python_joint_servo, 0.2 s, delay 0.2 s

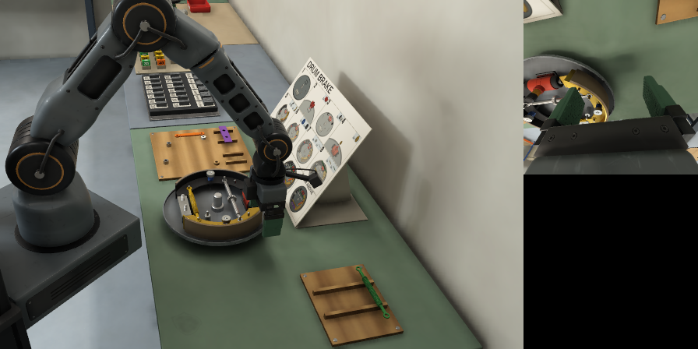R joints 43 30 113 0 37 -4, 368 -285 99, 0 1 -100, -63 -77 -1, 94. Torso joints 587. Base. Camera -394 -749 807, 70 44 -56, 57 -82 7
arm.servo_j([0.748, 0.532, 1.967, 0.008, 0.647, -0.069])
arm.gripper.move(0.094)
torso.move(0.587)
base.move(0.000, 0.000, 0.000)

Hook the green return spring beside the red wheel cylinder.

arm.servo_j([0.888, 0.750, 1.588, 0.000, 0.805, -0.203])
